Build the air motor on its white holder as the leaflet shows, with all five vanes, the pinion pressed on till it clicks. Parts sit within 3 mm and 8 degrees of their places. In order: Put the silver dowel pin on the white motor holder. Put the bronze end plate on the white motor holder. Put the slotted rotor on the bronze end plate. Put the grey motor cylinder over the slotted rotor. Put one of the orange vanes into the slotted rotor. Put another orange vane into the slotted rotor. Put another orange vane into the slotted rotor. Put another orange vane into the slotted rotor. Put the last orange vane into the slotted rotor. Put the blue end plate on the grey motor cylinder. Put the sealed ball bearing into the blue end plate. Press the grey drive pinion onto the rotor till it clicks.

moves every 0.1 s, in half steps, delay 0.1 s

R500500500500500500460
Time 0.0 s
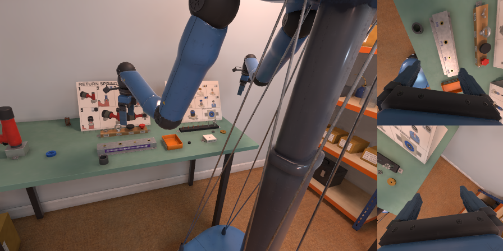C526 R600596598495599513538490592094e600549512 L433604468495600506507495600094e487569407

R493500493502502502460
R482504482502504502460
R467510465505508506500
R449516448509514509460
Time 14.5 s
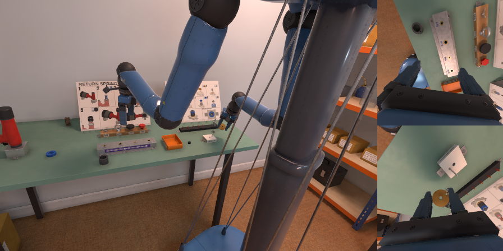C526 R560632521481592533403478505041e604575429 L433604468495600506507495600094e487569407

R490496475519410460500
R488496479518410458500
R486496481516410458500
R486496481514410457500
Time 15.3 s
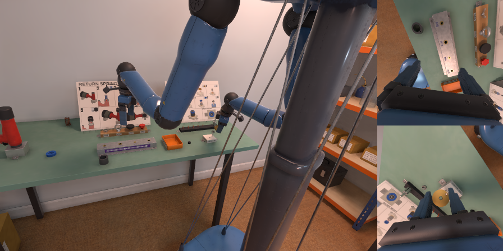C526 R554631513493592539487537408041e610574429 L433604468495600506507495600094e487569407

R481498490510410453500
R479500492510410453500
R477500494510412453500
R478500496508416453500
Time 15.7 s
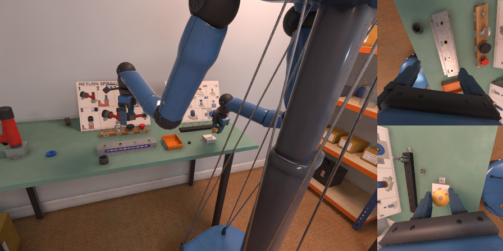C526 R550631511498590543560535428041e611575433 L433604468495600506507495600094e487569407

R478500496506420455500
R480500498505430461500
R484500499503444468500
R490502499502460476500
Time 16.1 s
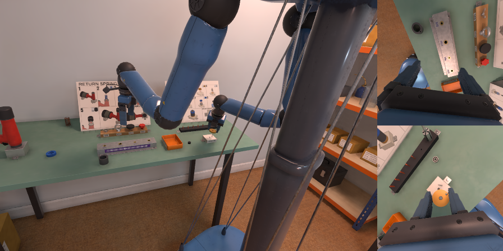C526 R545631510502589546596511476041e610575437 L433604468495600506507495600094e487569407

R492500499501476486500
R496498500501486494500
R498498500500494496500
R500500500500498498500
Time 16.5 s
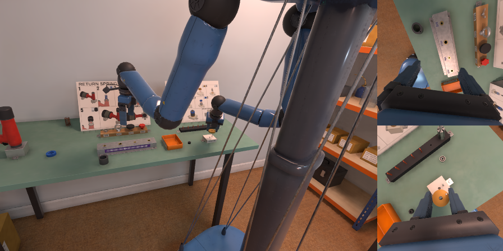C526 R544631510502588547600501493041e609576438 L433604468495600506507495600094e487569407

hold
hold
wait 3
R497500516
R495500531500498500500
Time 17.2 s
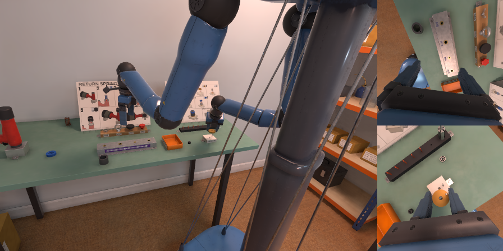C526 R544631510503588547600500494041e609576438 L433604468495600506507495600094e487569407

R495500533
R496502526
R499504514
R500504504
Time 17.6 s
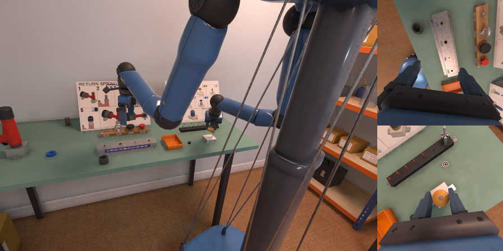C526 R543632517502588547600500495041e604576440 L433604468495600506507495600094e487569407

R500504500
R500506498
R500506498
R500506500
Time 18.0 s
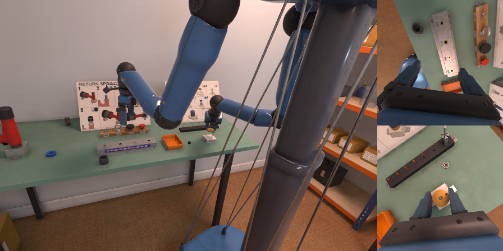C526 R543633517502588547600500494041e604576440 L433604468495600506507495600094e487569407

hold
hold
hold
R500512500
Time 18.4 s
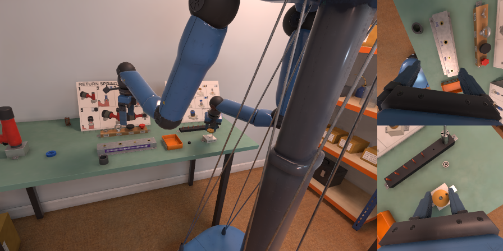C526 R543634518502588547600500494041e604576440 L433604468495600506507495600094e487569407

R500526500
R500532500
R500534498
R502530498
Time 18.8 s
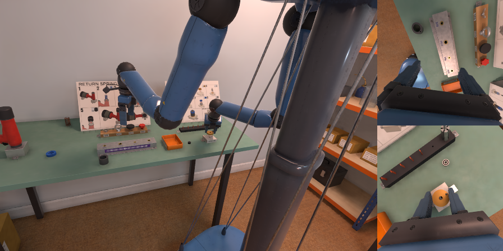C526 R543639518502588547600500494041e603577441 L433604468495600506507495600094e487569407

R502522500500500500515
R500512500
hold
hold
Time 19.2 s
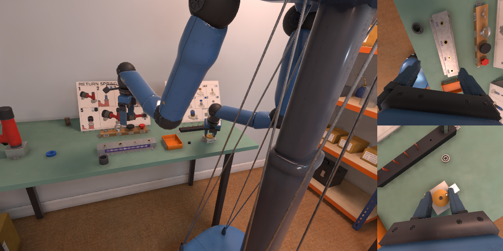C526 R543644518502588547600500494041e603577441 L433604468495600506507495600094e487569407

hold
hold
hold
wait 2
R500486500
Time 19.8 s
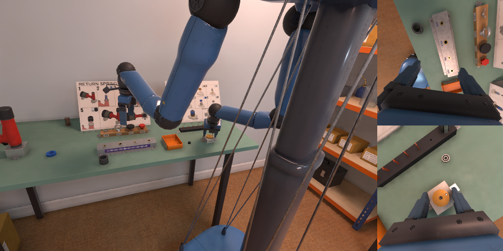C526 R543644517502588547600500494056e603577441 L433604468495600506507495600094e487569407

R500466500
R502446502
R503434508500498500466
R509442529
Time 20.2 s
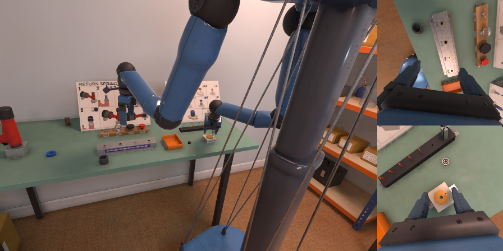C526 R543637518502588547600500494056e604576441 L433604468495600506507495600094e487569407

R517458555500496500500
R528472584500494500500
R533482601500492500500
R533490603502490500500
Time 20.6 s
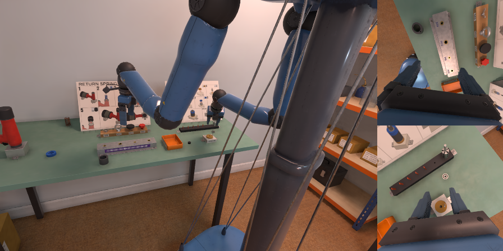C526 R547627529500588547600501498039e600577442 L433604468495600506507495600094e487569407

R531496596504488500500
R527500578504490498500
R521502560504492498500
R512502541502494500500
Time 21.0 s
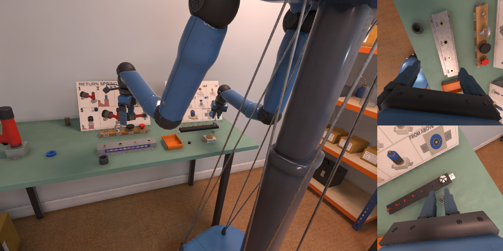C526 R554626550497588548600500506022e594577451 L433604468495600506507495600094e487569407

R506500524502496500500
R503500510
R502500504
hold
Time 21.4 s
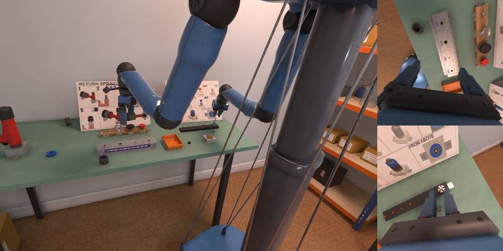C526 R556627556496587549600500509022e592576455 L433604468495600506507495600094e487569407

hold
hold
R500500500
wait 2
R499508510
R500518522
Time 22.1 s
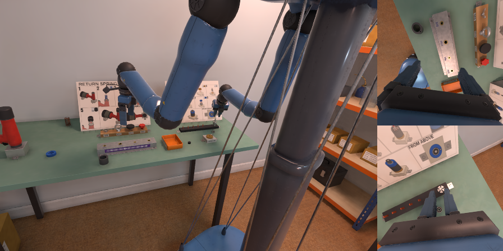C526 R556627556496587549600500509022e592576455 L433604468495600506507495600094e487569407

R500528526
R498534522
R497528514
R500516504
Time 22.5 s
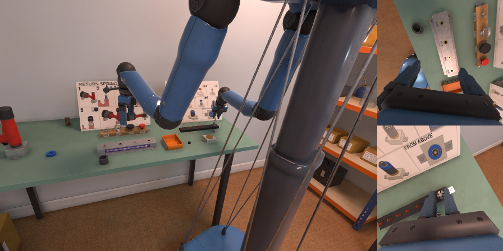C526 R555633561496587549600500509022e590576460 L433604468495600506507495600094e487569407

R502508500
R500504500
hold
hold
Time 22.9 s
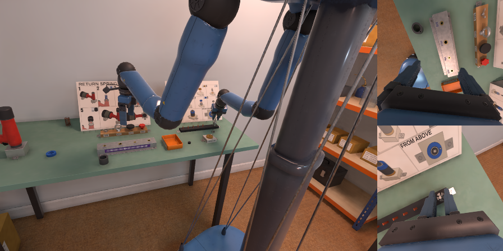C526 R555636562496587549600500509022e590576461 L433604468495600506507495600094e487569407

R500500500500498500478
hold
hold
hold
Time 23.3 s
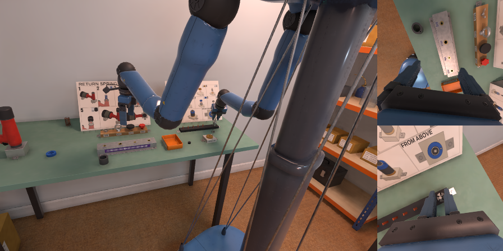C526 R555636562495587549600500510022e590576461 L433604468495600506507495600094e487569407

hold
hold
hold
hold
R500488498
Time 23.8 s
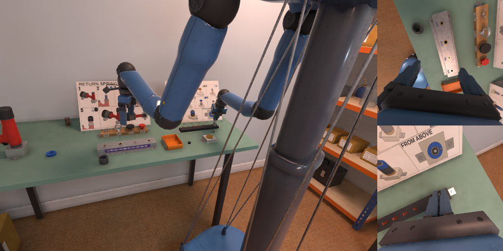C526 R555636562495587549600500510007e590576461 L433604468495600506507495600094e487569407

R500472498
R497458492
R490452479500502500500
R477456450498504500500
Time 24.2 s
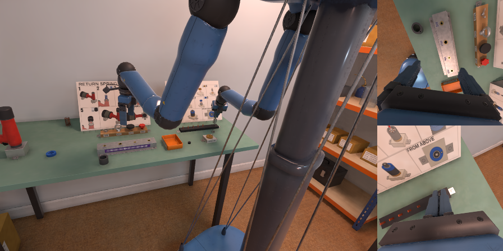C526 R555629561495587549600500510007e590576460 L433604468495600506507495600094e487569407

R463462423
R453470402500502500500
R448476392
R450484394
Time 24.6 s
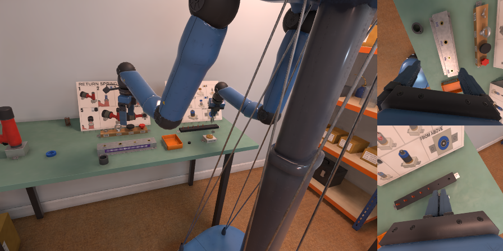C526 R546621543497587549600500507007e593577451 L433604468495600506507495600094e487569407

R453492402
R461498419500496500500
R470502436
R480502458
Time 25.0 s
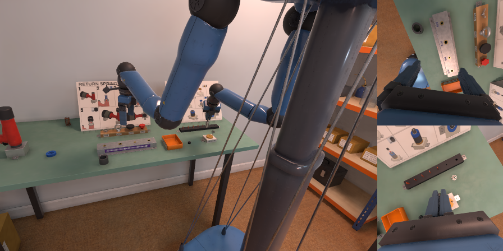C526 R537619523496587549600499509007e599577444 L433604468495600506507495600094e487569407

R488502475
R493500487
R497500494500498500500
hold
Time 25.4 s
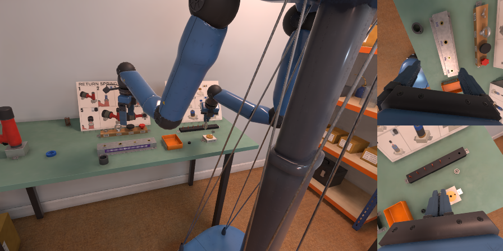C526 R534620518496587549600499509007e601577443 L433604468495600506507495600094e487569407

R500500498
hold
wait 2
R512500499
R526504498
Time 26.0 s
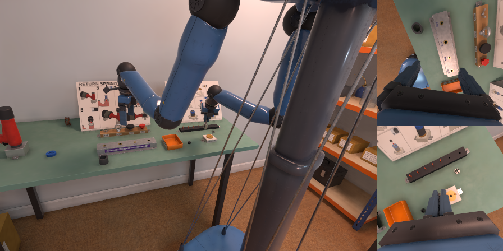C526 R534620518496587549600499510007e601577443 L433604468495600506507495600094e487569407

R536508495
R540512494
R526522496
R510534497
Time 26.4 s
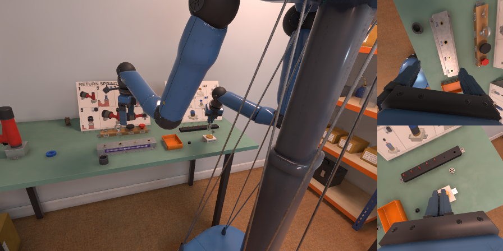C526 R541622517495587549599500510007e606576439 L433604468495600506507495600094e487569407

R502532500
R500522500
R500514500
R500508498
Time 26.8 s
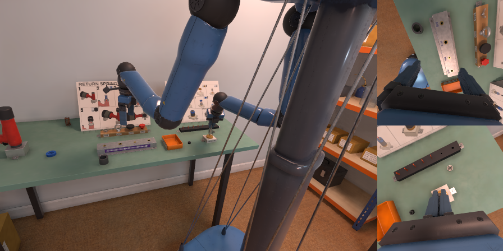C526 R542628517496587549600499510007e607576438 L433604468495600506507495600094e487569407

R500504498
R502506500
R500506500
R500506500
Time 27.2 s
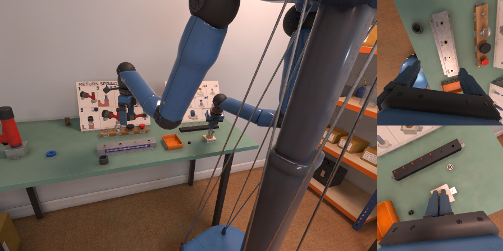C526 R542630517496587549600500510007e607576438 L433604468495600506507495600094e487569407

hold
hold
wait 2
R500502498
hold
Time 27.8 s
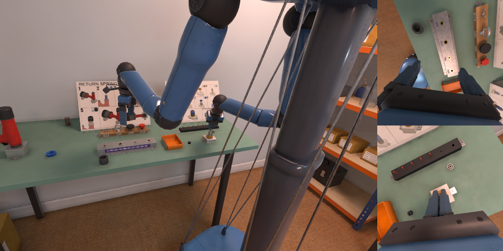C526 R542631517496587549600500510007e607576438 L433604468495600506507495600094e487569407

R500504500
R500504500
R500504500
hold
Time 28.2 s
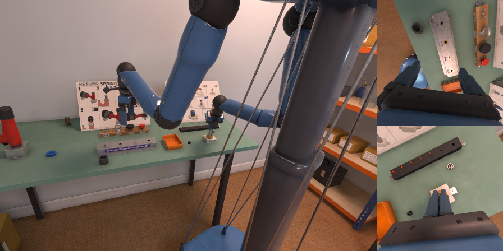C526 R542632517496587549600499510007e607576438 L433604468495600506507495600094e487569407

R502502498
hold
hold
R500500500
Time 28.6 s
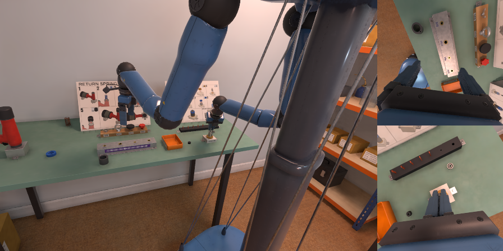C526 R542632517495587549600500510007e607576438 L433604468495600506507495600094e487569407

R500500500500500500515
hold
hold
hold
hold
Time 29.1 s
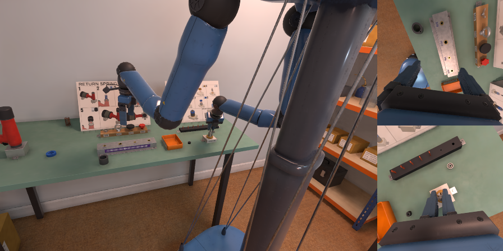C526 R542633517496587549600500510022e607576438 L433604468495600506507495600094e487569407

hold
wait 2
R504482502 L498502496502486500470
R510466503500504500500 L495504494504470498500
R531462511498510500500 L493508489507450493500
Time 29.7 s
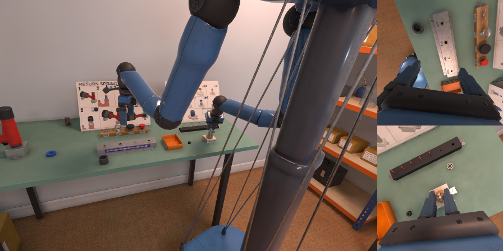C526 R543631517495587549599500510022e607576438 L433604467495600506502494600094e487569407

R554464523500518500500 L489514485511428491500
R573470530500524500500 L484516483513412491500
R583478533500526500500 L484518483513406487500
R588484536502528500500 L484520481513402485500
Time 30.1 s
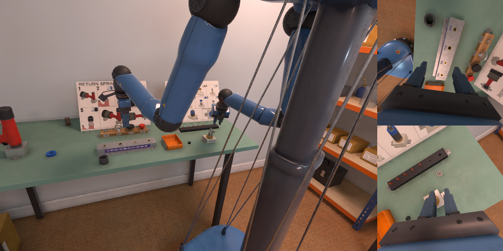C526 R554623521501587549600500497022e608575434 L430607465496599511452488587064e487570404

R588488536502530500500 L484520481513402483500
R588488536500530498500 L482520482512402481500
R588488536500528498500 L482520480512402481500
R588488536502528498500 L484520481512404479500
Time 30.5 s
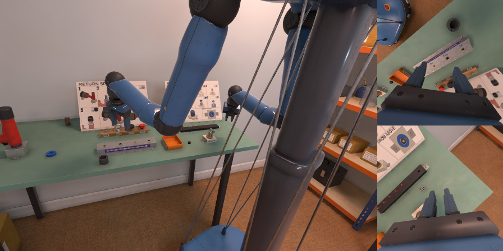C526 R573620529511587547597500476022e605575431 L426612461498598519405493529064e488571400

R590490536502528498500 L484520481512404477500
R592494536500528498500 L482522482512404475500
R592494538500526498500 L484522481512404473500
R590496538502526500500 L484522481511404471500
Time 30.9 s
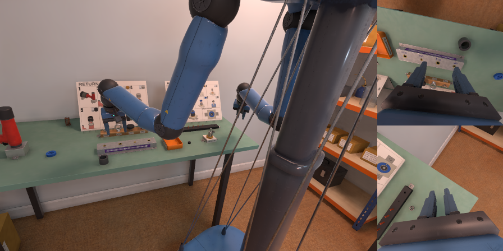C526 R593618537521587544590500456022e599576434 L423617456498596527410511457064e489572396

R590498538502524500500 L484522481511406469500
R592498538500522498500 L482524482511406469500
R594498538500522498500 L484524481511406467500
R592502538500520498500 L484524481513408465500
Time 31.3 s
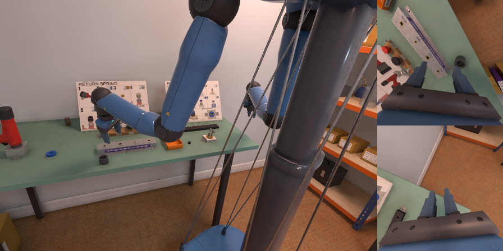C526 R613618545529587540581501441022e596577442 L419622452499594534467532411064e489573393

R590504538502518498500 L484524481513410465500
R579502535502516498500 L484524481513410463500
R567502528500512498500 L484524481513410461500
R546502518500508498500 L482524482512410459500
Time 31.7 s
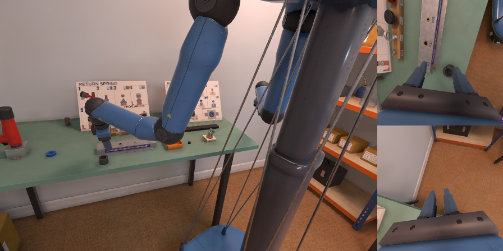C526 R632618553534587536572500430022e598577454 L415628448498591542541539417064e489573390

R527502510 L482526482512412459500
R513500507500502500500 L484524481512418459500
R504500504 L486522483513426461500
R502500500 L487518485511438467500
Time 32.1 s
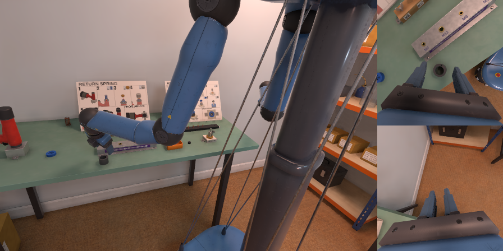C526 R639619556536587534569500427022e599576458 L412633444497587548592522467064e488573388

L491516489508452473500
L495510494507468483500
L498506496503480490500
L498502496501490494500
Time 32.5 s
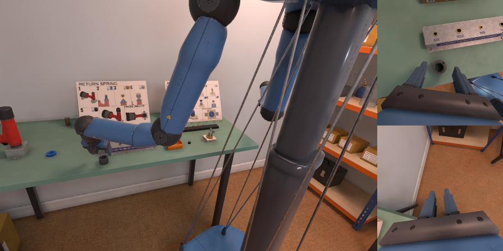C526 R640619556536587534569500427022e599576458 L410637442496585552600504502064e487573387

L498500498
L500500500500498500500
hold
hold
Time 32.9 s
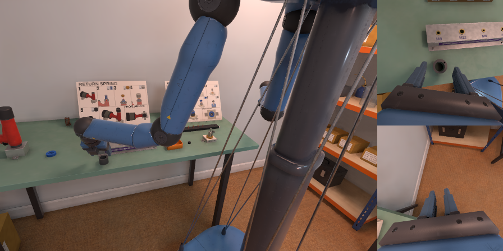C526 R640619556536587534569500427022e599576458 L409637441495585553600500510064e487573387

hold
L501510510500502500496
L500522518
L499534516
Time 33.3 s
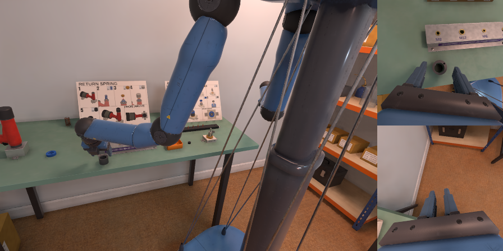C526 R640619556536587534569500427022e599576458 L409639443495585553600500509063e487573387

L499540510
L499530506
L500518502
L502510500
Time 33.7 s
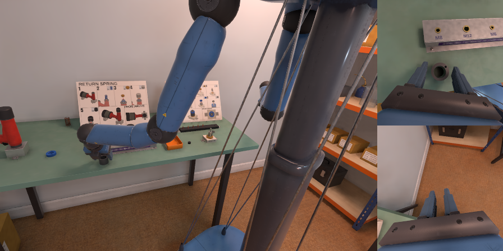C526 R640619556536587534569500427022e599576458 L409646445495585553600500509060e484572389

L502504500
L500502500
hold
hold
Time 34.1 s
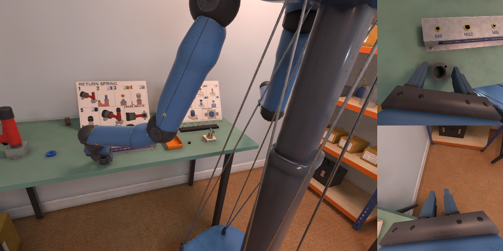C526 R640619556536587534569500427022e599576458 L409647445495585553600500509060e484572389

hold
L500498500500500500460
L500498500500500500460
L500500500500500500460
L500500500
hold
L500500500500500500460
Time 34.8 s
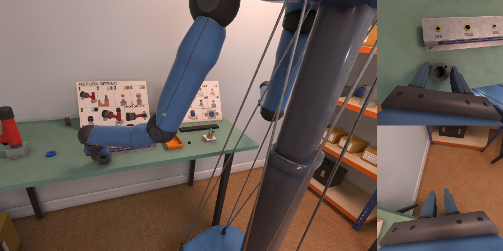C526 R640619556536587534569500427022e599576458 L409647445495585553600500509045e483572389

L500500500500500500490
L500500500500500500490
L500490500500500500490
L502474500
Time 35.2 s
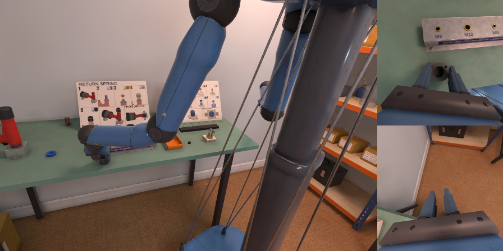C526 R640619556536587534569500427022e599576458 L409647445495585553600500509042e483572389

L517458509
L542446520500504500500
L569444534500508500500
L592454546498510500500
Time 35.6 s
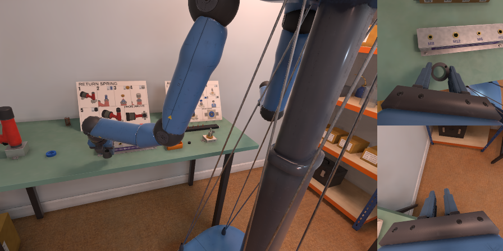C526 R639619556536587534569500427022e599576458 L415637448496585553600500507041e489574388

L607468553498514500500
L611476554500516498500
L611480554500516498500
L611484554500518500500
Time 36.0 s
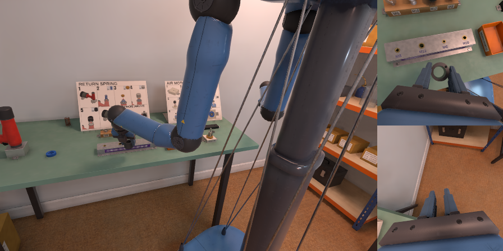C526 R640619556536587534569500427022e599576458 L439631460501586551600500497041e503576385

L613486556502518500500
L611486556502520498500
L611486554500520498500
L611488556500520498500
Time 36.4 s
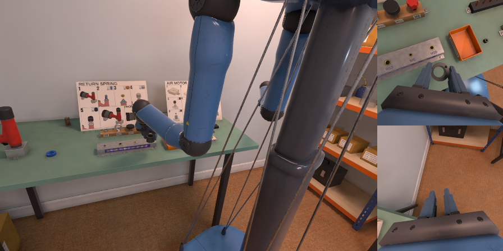C526 R640619556536587534569500427022e599576458 L464627472508586550599500483041e510577381

L611490556502520500500
L613492556502520500500
L613492556502518498500
L613494556502516498500
